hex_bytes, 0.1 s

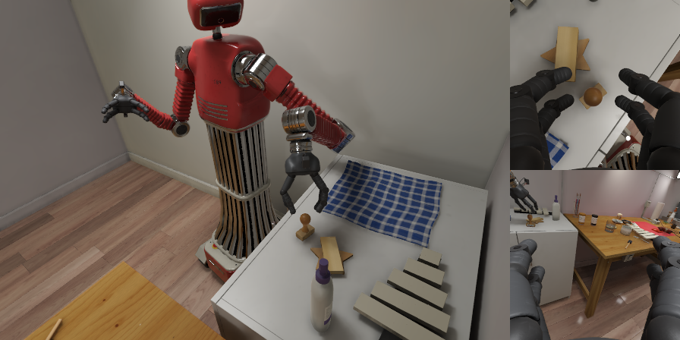R -526 392 1031, 39 7 -92, -89 -22 -39, 126, tips 18 -74 147, 18 74 147, -18 74 147, -18 -74 147. L 88 531 598, -1 84 -54, -100 0 1, 52, tips 18 34 146, 18 -34 146, -18 -34 146, -18 34 146. Camera 646, -5 55 83, 100 9 0

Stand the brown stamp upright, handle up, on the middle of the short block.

8008008008008008000008008008008008008008008008008008008007E1805848800800800A9E80079F7F48008737F38008667F380079A7F3
